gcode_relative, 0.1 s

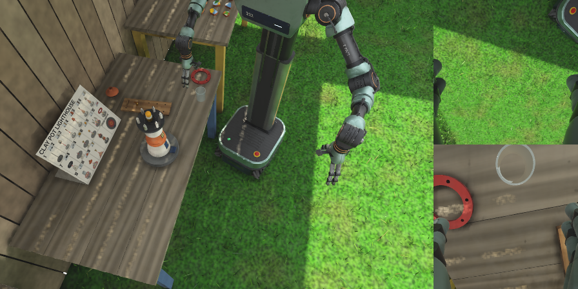R 233 -351 147, -1 10 -100, 98 18 1, 126, tips 0 -75 145, 12 74 146, -12 74 147. L 466 511 339, 1 -1 -100, -83 -56 0, 126, tips 0 79 143, 12 -78 144, -12 -78 144. Base. Camera 1168 414 1444, -42 -26 -87, -54 84 0

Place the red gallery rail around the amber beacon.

T1 G91 G1 X-21.4 Y-5.9 Z-7.7 A-0.7 B-0.1 C0.3 S126.1
